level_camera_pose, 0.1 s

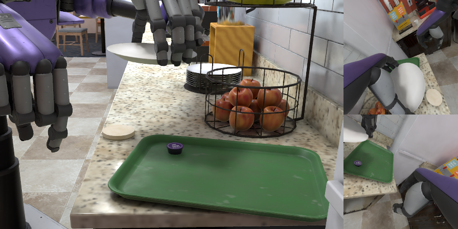R -245 260 664, 0 100 0, 80 0 -60, 33, tips 26 41 218, 26 124 220, 11 76 130, -17 70 116, -37 68 105. L -50 146 932, -1 100 2, -36 -2 93, 168, tips 26 38 203, 37 -196 210, 7 -200 209, -22 -194 207, -49 -190 174. Camera 382, 0 32 95, 100 -1 0
R439565416500600500580500440033t500500500i500500500m500500500r500500500l500500500 L488537483499600502464498593168t500500500i500500500m500500500r500500500l500500500

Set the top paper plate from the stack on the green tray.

Rm500500499r500500499l501500500 L495542473501600498451502587168t500498501i500501500m500501500
